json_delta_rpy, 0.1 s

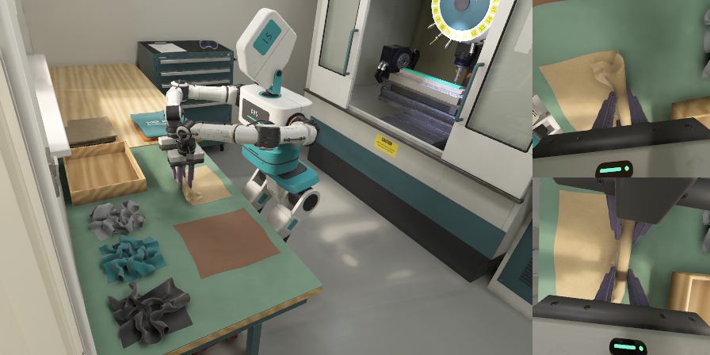R 499 -23 37, 5 23 -97, 99 -15 1, 27. L 513 64 38, 0 -14 -99, 99 -16 2, 27. Base. Camera 1026 1214 837, -54 -67 -51, -81 59 8

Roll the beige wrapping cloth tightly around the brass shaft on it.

{"right": {"position": {"x": -2.2, "y": 0.2, "z": 1.6}, "rotation": {"roll": -0.5, "pitch": -3.0, "yaw": 0.0}, "grip": 0.14}, "left": {"position": {"x": -2.2, "y": 0.1, "z": 1.6}, "rotation": {"roll": -0.4, "pitch": -2.9, "yaw": 0.0}, "grip": 0.14}}
